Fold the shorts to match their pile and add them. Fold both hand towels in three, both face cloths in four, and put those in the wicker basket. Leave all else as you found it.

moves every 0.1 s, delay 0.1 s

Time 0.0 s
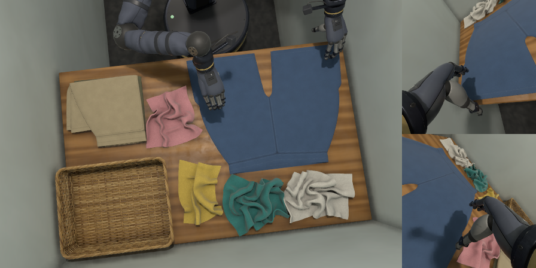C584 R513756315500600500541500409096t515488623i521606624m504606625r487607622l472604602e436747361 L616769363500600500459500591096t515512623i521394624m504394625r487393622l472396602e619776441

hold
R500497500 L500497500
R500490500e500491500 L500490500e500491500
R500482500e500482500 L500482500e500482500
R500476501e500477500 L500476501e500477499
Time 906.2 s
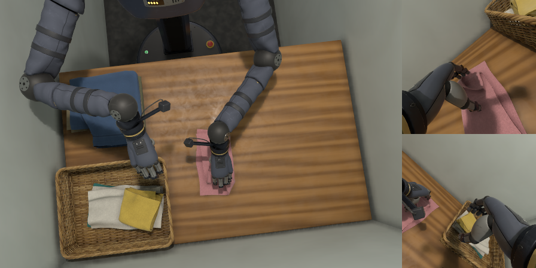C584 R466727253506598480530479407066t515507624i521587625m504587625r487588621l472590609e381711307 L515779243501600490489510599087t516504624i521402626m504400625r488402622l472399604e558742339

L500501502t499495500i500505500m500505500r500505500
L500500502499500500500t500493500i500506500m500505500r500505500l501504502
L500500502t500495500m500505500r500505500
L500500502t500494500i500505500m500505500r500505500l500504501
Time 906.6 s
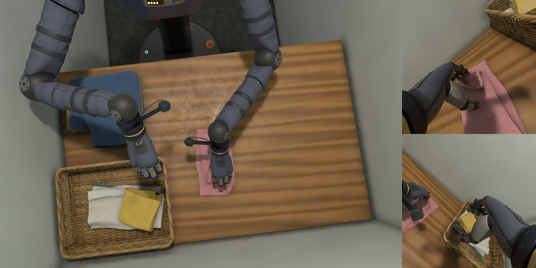C584 R466727253506598480530479407066t515507624i521587625m504587625r487588621l472590609e381711307 L515780244501599490489510599075t515497624i521408625m504406625r488408622l472405607e559743339

L500500502i500506500m500505500r500505500l500504501
L500500502t500495500i500506500m500505500r500505500l500508501
L500500502t500495500i500505500m500505500r500505500
L500500502499500500500t500495500i500505500m500505500r500505500l500506500
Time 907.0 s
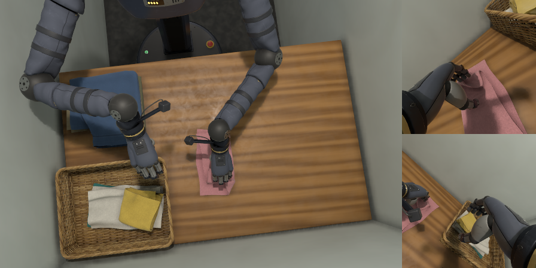C584 R466727253506598480530479407066t515507624i521587625m504587625r487588621l472590609e381711307 L515780245501599490489510599063t515492624i521415625m504413625r488415622l473411609e559743340

L500501502t500496500i500505500m500505500r500505500l500504500
L500501502t500496500i500505500m500505500r500505500l500505500
L500500502t500496500i500505500m500505500r500505500l500505500
L500500502t500496500i500505500m500505500r500505500l500505500
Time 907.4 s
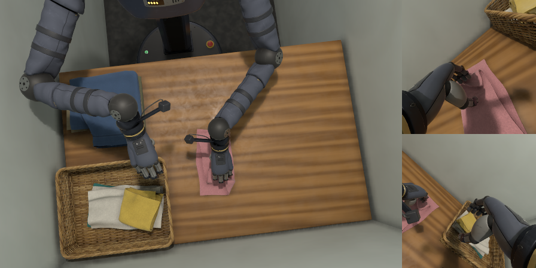C584 R466727253506598480530479407066t515507624i521587625m504587625r487588621l472590609e381711307 L515780246501599489489511599052t515486624i521421625m504419625r488421622l473419609e560744341

L500500502t500496500i500505500m500505500r500505500l500504500
L500500502499500500500t500496500i500505500m500505500r500505500l500506500
L500501502t500496500i500505500m500505500r500505500
L500501502t500496500i500504500m500505500r500504500l500504500
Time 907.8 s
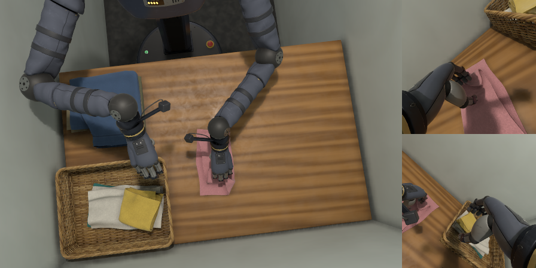C584 R466727253506598480530479407066t515507624i521587625m504587625r487588621l472590609e381711307 L515780246501599488489512599041t515482624i521427625m504425625r488427622l473425609e560744342

L500500502t500496500i500503500m500505500
L500501502t500496500m500504500
L500505501t500499500m499500500
L500510501t500495499i500503499m500501499
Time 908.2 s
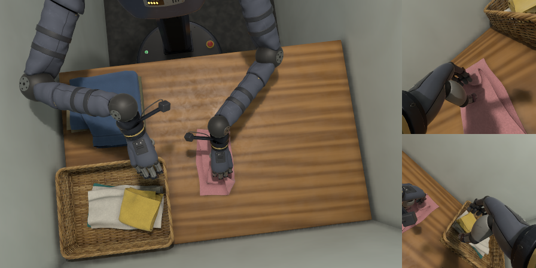C584 R466727253506598480530479407066t515507624i521587625m504587625r487588621l472590609e381711307 L515780247501599488489512599031t515477624i521431625m504431625r488431622l473429609e560745342

L500513501t500498500i501500500m500501500
L500512500501500500500t500495499i500502500
L500510500t501491498i500504499m500503500r500506500l500505500
L500507500t500501500i500499500m500499500r500501500l500501500
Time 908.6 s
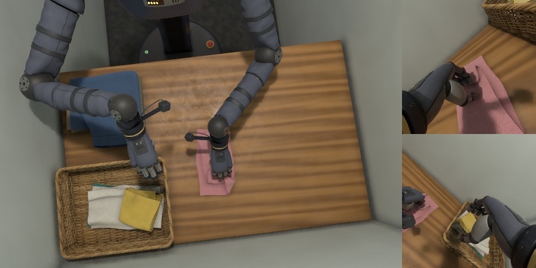C584 R466727253506598480530479407066t515507624i521587625m504587625r487588621l472590609e381711307 L515785247501599488489512599027t515474624i521432625m504432625r488431622l473429609e559746343

L500505500t500503501m500499500
Li500497501
Lt500504501i500498501l500498500
Lt500504501i500498501l500499500
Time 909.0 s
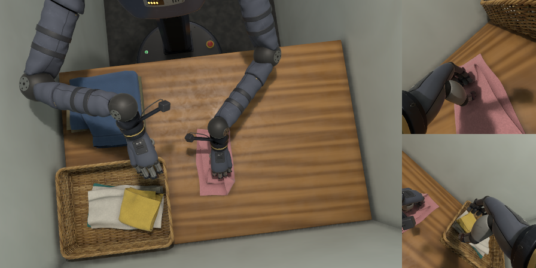C584 R466727253506598480530479407066t515507624i521587625m504587625r487588621l472590609e381711307 L515787247501599489489511599026t515473624i521432625m504432625r488432622l473429609e559746343

Lt500508501i500494501m500497500r500496500l500496500
L500501499501500500500t500509501
L500501498t500510501i500493500m500496500r500496500l500496500
L500501497502500500500t500511501i500493500m500496501r500496500l500496500
L500501497502500500500t500511500
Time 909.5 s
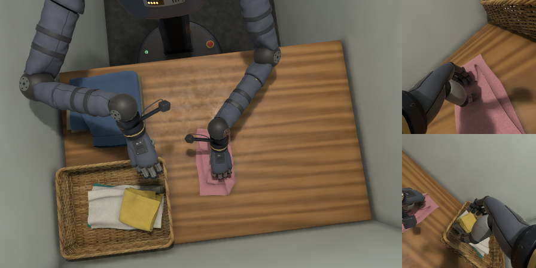C584 R466727253506598480530479407066t515507624i521587625m504587625r487588621l472590609e381711307 L515787247501599489489511599035t515477624i521427626m504428625r488428622l473425609e559746343

L500502498502500500500t500513500i500492500m500495501r500495500l500496500
L501502498m500496500r500497500l500497500
L501501497502500500500t500512499i500492499m500493499r500495500l500495500
L501501497t500511499i500494499m500493499r500496500l500495500
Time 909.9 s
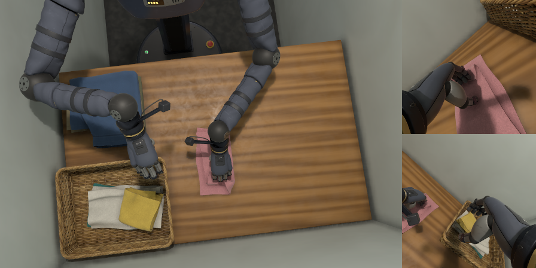C584 R466727253506598480530479407066t515507624i521587625m504587625r487588621l472590609e381711307 L515787245501600492489508599049t515485624i521420626m504424626r488423622l473421609e558745341

L501502497t500512499i500493499m500491499r500495500l500495500
L500501497501500500500t500512499i500493499m500493500r500494500
L500501498t499510500i500494500m500494501l500497500
L500501498501500500500t499510500i501493500m500493501r500495500l500495500
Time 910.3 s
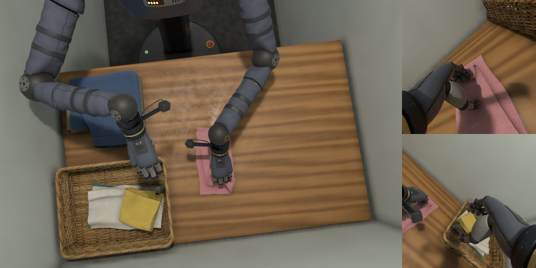C584 R466727253506598480530479407066t515507624i521587625m504587625r487588621l472590609e381711307 L516787244501600494489506599067t515496623i521412624m504415625r488417622l472415609e557744340

L500501497m500497500
L501501497t500505500i500500501m500499500r499500500l500499500
L501501497501500500500t500501500i500502501m500501500r499500500l500501500
L501501497t500499500i500501500m500498500r500496500l500497499
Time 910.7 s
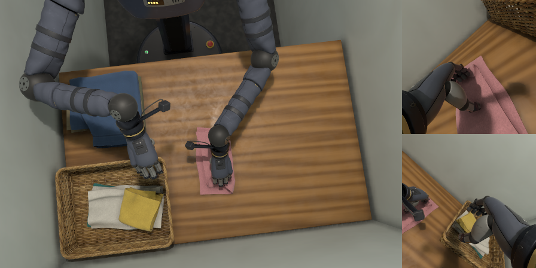C584 R466727253506598480530479407066t515507624i521587625m504587625r487588621l472590609e381711307 L516787243501600495489505599076t515501624i521409625m504412625r487414622l472412609e556744339

L501501496t500497500i500498500m500496500r501494500l500495498
L501501496t500500501i500495500m500493500r501491500l500494498
L501501496i499494500m500493500r500494500l500495498
L501501496501500500500m500494500l500497499
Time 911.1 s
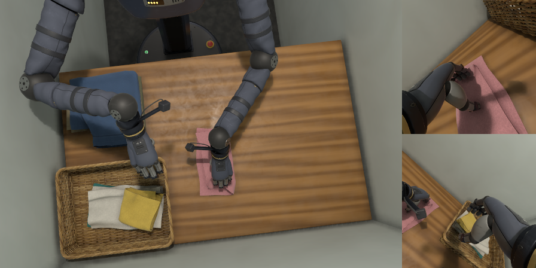C584 R466727253506598480530479407066t515507624i521587625m504587625r487588621l472590609e381711307 L516787242501600496489505599079t515501624i521407625m504408625r488406622l472406607e555743338

L501501497t500503500i500494500m500492500r500497500l500496498
L501501497t500505500i500492500m500491500r500495500l500496498
L501501496t500506500i500492500m500491500l500496498
L501501496t500507498i500493498m500492499r500495500l500496498
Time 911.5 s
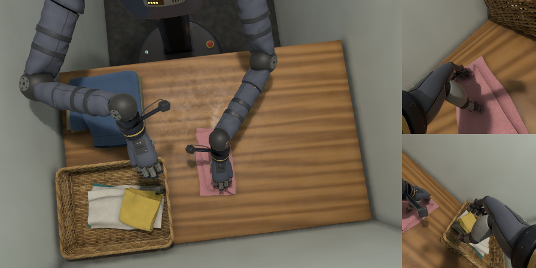C584 R466727253506598480530479407066t515507624i521587625m504587625r487588621l472590609e381711307 L516787240501600496490504599091t515504625i521399626m504399625r488401622l472401605e554742336

L500501497t500507498i500495498m500494499r500496500
L500501497501500500500t500509497i500493497m500494499r500495500l500496498
L501501497i501493497m500495500
L501501497t501507497i501492497r500497500
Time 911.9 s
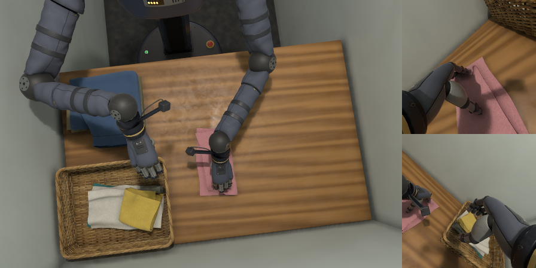C584 R466727253506598480530479407066t515507624i521587625m504587625r487588621l472590609e381711307 L516787239501600497490503599096t515512623i520396625m504392625r487396622l472397603e553742335

L501501497
L500500497t500502499m500499500
L500500498i501497499m500500501
Lt502498501i501499499m500501500
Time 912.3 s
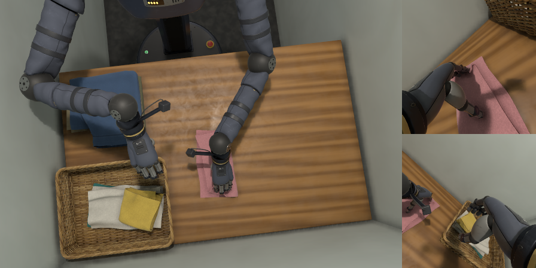C584 R466727253506598480530479407066t515507624i521587625m504587625r487588621l472590609e381711307 L516788238501600497489503599096t516517621i521390623m504389625r487393622l472396602e553741335

Lt501496502i501500500m500502500
Lt499496502i501501501m500503500
Li500502501m500503500
Lt498497501i500503501
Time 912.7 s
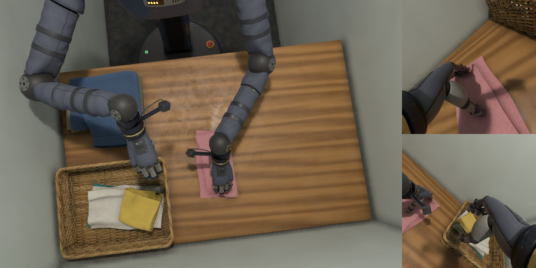C584 R466727253506598480530479407066t515507624i521587625m504587625r487588621l472590609e381711307 L516788238501600497489503599096t516514622i522390623m504391625r487393622l472396602e553741334

Lt499497501i500503501
hold
hold
L501499498502500501500
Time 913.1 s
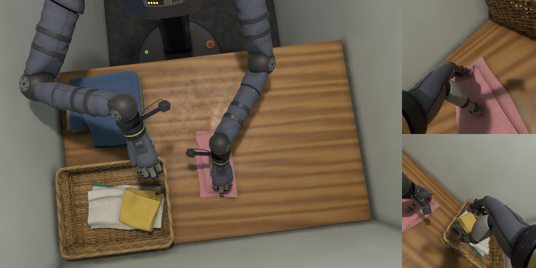C584 R466727253506598480530479407066t515507624i521587625m504587625r487588621l472590609e381711307 L516787238501600497489503599096t515512623i521395624m504393625r487393622l472396602e553741334

L501497495505500501500
L501496492505500501500i499499499
L501496490505500500500t500501500i499498499
L501496489504500500500i500497499
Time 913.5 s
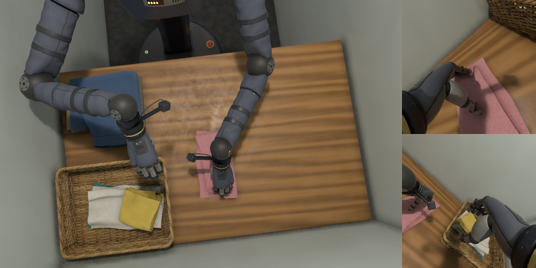C584 R466727253506598480530479407066t515507624i521587625m504587625r487588621l472590609e381711307 L517786236500600503489497599096t515511623i521397625m504394625r487394622l472396602e551739332

L501496488503500500500i500495498
L502495488502500500500
L501493488502500500500i500495498
L501488490i500496499
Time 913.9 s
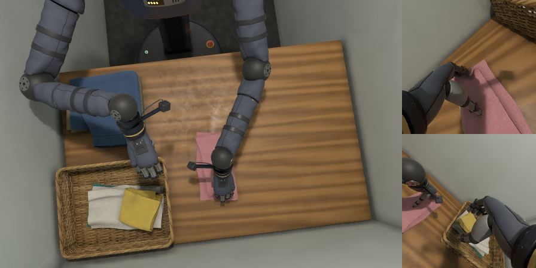C584 R466727253506598480530479407066t515507624i521587625m504587625r487588621l472590609e381711307 L517784231499600508490492599096t515512623i521396625m504393625r487394622l472396602e547734326

L500482491499500500500i500498499
L500476495498500500500
L500473499497500500500e510494499
L501483501
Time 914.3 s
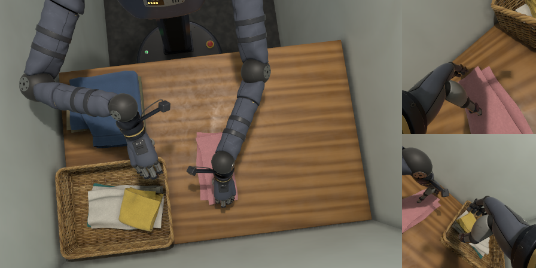C584 R466727253506598480530479407066t515507624i521587625m504587625r487588621l472590609e381711307 L517776228500600507489493599096t515512623i521394624m504393625r487394622l472396602e545730323

hold
hold
hold
L500499500
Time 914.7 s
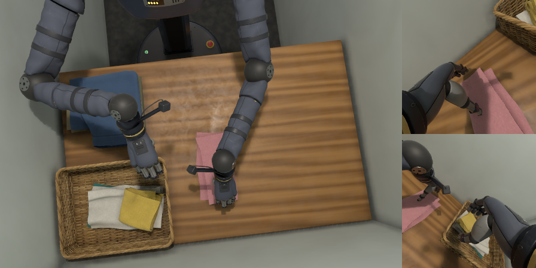C584 R466727253506598480530479407066t515507624i521587625m504587625r487588621l472590609e381711307 L517773228500600505489495599096t515512623i521394624m504393625r487394622l472396602e548729323

Lm500507501r500501500
Li497500500m500533495r500521500l501508504
Li496500500m501556473r501553486l503535506
Li495500500m502553456r502563456l507561486
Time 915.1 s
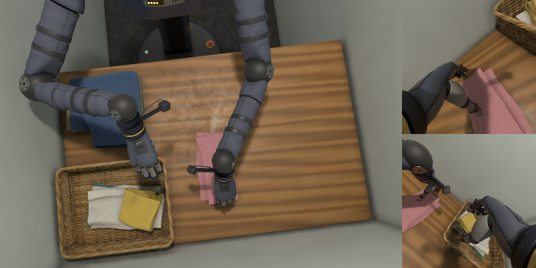C584 R466727253506598480530479407066t515507624i521587625m504587625r487588621l472590609e381711307 L517773228500600505489495599094t515512623i519394624m504414624r487405623l473400605e548729323

Lm503530459r502543447l506556458
Lr502515460l505529452
Lm500503492r501502486l501505470
Lm500501494r500500498l500499492
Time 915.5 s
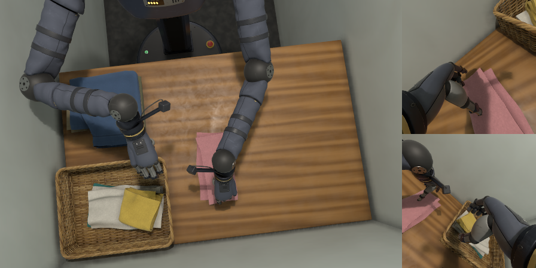C584 R466727253506598480530479407066t515507624i521587625m504587625r487588621l472590609e381711307 L517773228500600505489495599072t515512623i515394624m506456579r490460570l479462565e548729323

L500501500t500497501i500503501m500500496r500500497l500500497
L496503502500503500500t500495502i500505502
L492505504499506500500t500497501i500503501
L489508506499508500500i500504501
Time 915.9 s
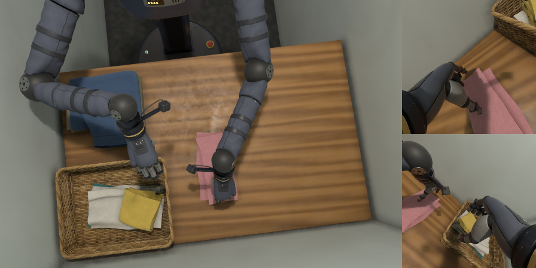C584 R466727253506598480530479407066t515507624i521587625m504587625r487588621l472590609e381711307 L516774228500600505492495600067t515509624i515397625m506457575r490460567l478461560e548729323

L486510508500510500500t500495501i500507502m500500499r500500499l500499499
L484511508500511500500t500496500i500501500l501500500
L484511508500512500500t500495500i500500499
L485510508500512501500t500497500i500498499
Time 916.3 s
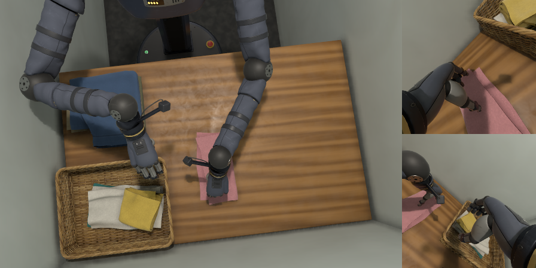C584 R466727253506598480530479407066t515507624i521587625m504587625r487588621l472590609e381711307 L510778231501600505507495600059t515504625i515405627m506456574r490460566l479461559e548732325

L487509507500510501500t500496500m500500501
L490507505500507500500
L493506504500505500500
L497509502i500494498
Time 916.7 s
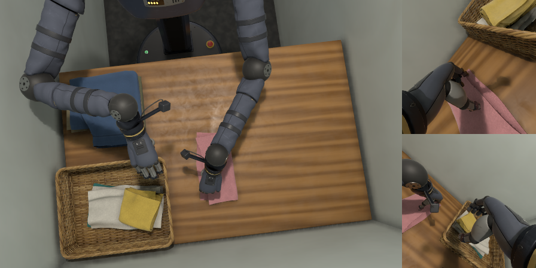C584 R466727253506598480530479407066t515507624i521587625m504587625r487588621l472590609e381711307 L505782234501600505521495598054t515500625i516407627m506457574r490460566l479461560e547734326

L499512501t500494501i499500500m500500498r500500499l500499499
L500509500t500499500i500496498m500500499r500500501l500499500
Lt500500499
Lt500503499i500496498m500500501r500500501l500500501
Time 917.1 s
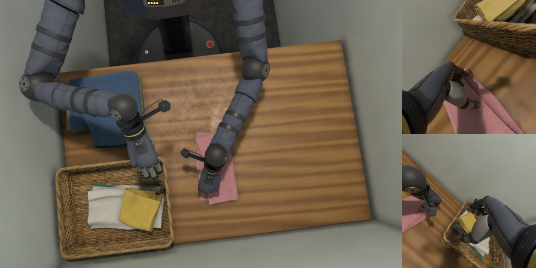C584 R466727253506598480530479407066t515507624i521587625m504587625r487588621l472590609e381711307 L505786234501600505522495597051t515497625i515407627m506457573r490460566l479460559e546735327

Li500496498
hold
Li500495498
Lt500493501i500498500m500500499r500500499l500500499
Lt499500500i500495498m500500501l500501500
Lt500501500i500496498m500500501
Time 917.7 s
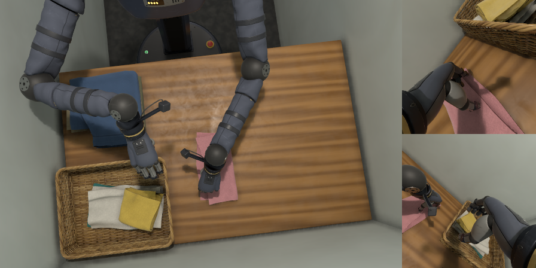C584 R466727253506598480530479407066t515507624i521587625m504587625r487588621l472590609e381711307 L505786234501600504522495598051t515497625i515406627m506456574r490460566l479461559e546735327

Li500499499m500500501
L500501501499501500500i500503500
L500504501497501501500t500494501i500505501m500500499l500499499
L501507501497500501500t500501500i500502500l500499500
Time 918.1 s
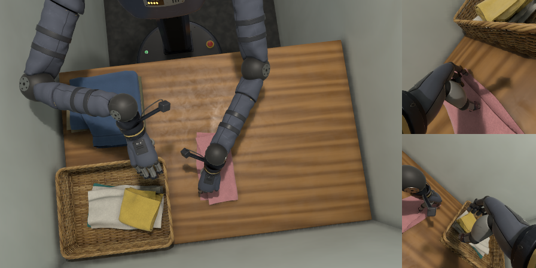C584 R466727253506598480530479407066t515507624i521587625m504587625r487588621l472590609e381711307 L505786234501600503523497597054t515499624i515405626m506457575r490460566l478462560e546735327

L501507501t500495500i500503500
L500505501t500490500i500509501m500500497r500499498l501500498
Lt500502500i500500499m500500501r500500501l501500500
Lt500496500i500503500m500500499r500499500
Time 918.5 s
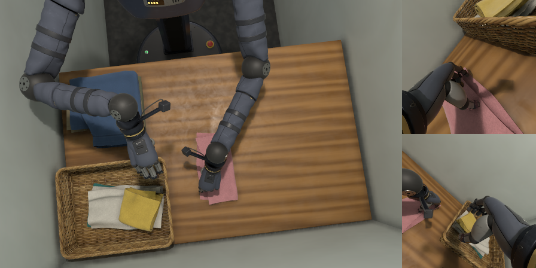C584 R466727253506598480530479407066t515507624i521587625m504587625r487588621l472590609e381711307 L505788234500600501522499597045t515494625i515411627m506456573r490460565l479461559e547737329

Lt500493500i500506500m500500498r500500498l500500498
Lt501493500i500506500
Lt501495500i500503500m500500497r500500497
Lm500500497r500500497l500500498
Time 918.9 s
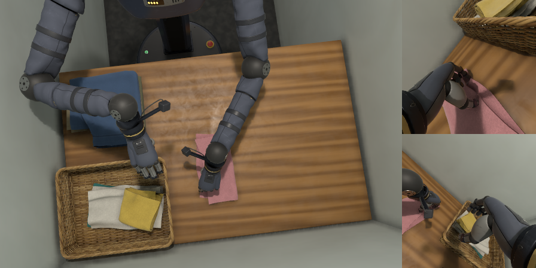C584 R466727253506598480530479407066t515507624i521587625m504587625r487588621l472590609e381711307 L505788234500600501522499597040t515491625i515416626m506456571r490460563l479461557e547737329

Ll500499498
Lt500499500
L500502501500498500500t500504500i500495500m500500502r500500502l501500501
L500502502t500509500i500491500m500500505r500499504l500500502
L499502503500498500500t501513500i500488500m500500506r500500504
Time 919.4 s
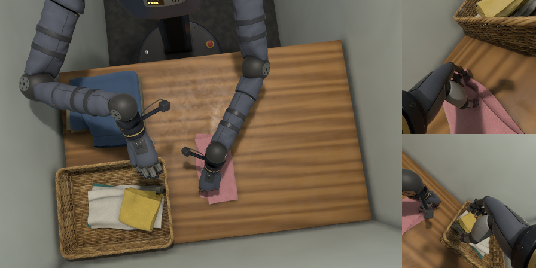C584 R466727253506598480530479407066t515507624i521587625m504587625r487588621l472590609e381711307 L505788235500600501521499598042t514491625i515413626m506457569r490460562l479460556e547737329

L500502503501497499500i500492499m500500504l500500502
L500502503501497499500t501512499i500491499r500500502
L499502503501498500500t501512498i500491498r500500501l500500502
L499503504501498500500t501511498i500491498l500500501
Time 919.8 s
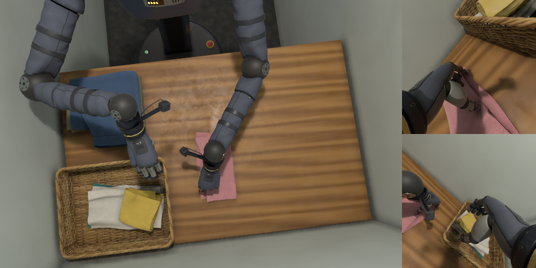C584 R466727253506598480530479407066t515507624i521587625m504587625r487588621l472590609e381711307 L505788236501600502518498598061t515504625i515401625m506457574r490459565l479460558e547738329

L500502503501497500500t501510497i500493498
L500501503t501507497l501501501
L499501502501498500500
Lt500494502i500505502m500500499
